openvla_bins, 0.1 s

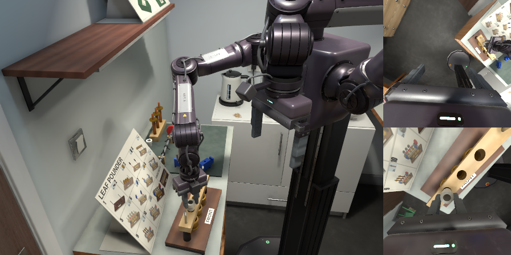R -3 267 1065, 3 85 52, 87 -28 40, 31. L 169 36 612, 4 85 52, -45 -45 77, 110. Base. Camera 930, -4 -85 -52

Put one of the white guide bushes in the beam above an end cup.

128 131 129 129 128 128 43 128 128 128 128 128 128 255 128 128 128
